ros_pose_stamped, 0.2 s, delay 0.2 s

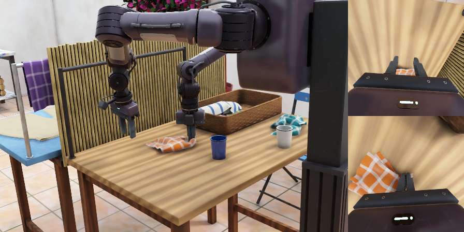R 484 -117 15, -1 0 -100, -87 -48 1, 2. L 564 149 112, 7 -15 -99, 99 -13 9, 42. Camera -448 1068 583, 62 -72 -29, -77 -64 -5
right_pose: {position: {x: 0.4836, y: -0.1173, z: 0.0152}, orientation: {x: 0.861, y: -0.508, z: -0.004, w: 0.004}}
right_gripper: {position: 0.0022}
left_pose: {position: {x: 0.5640, y: 0.1493, z: 0.1125}, orientation: {x: 0.753, y: 0.653, z: -0.022, w: 0.081}}
left_gripper: {position: 0.0417}

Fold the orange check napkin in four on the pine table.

right_pose: {position: {x: 0.4820, y: -0.1194, z: 0.0214}, orientation: {x: 0.861, y: -0.508, z: -0.001, w: 0.007}}
right_gripper: {position: 0.0034}
left_pose: {position: {x: 0.5642, y: 0.1492, z: 0.1123}, orientation: {x: 0.753, y: 0.653, z: -0.022, w: 0.081}}
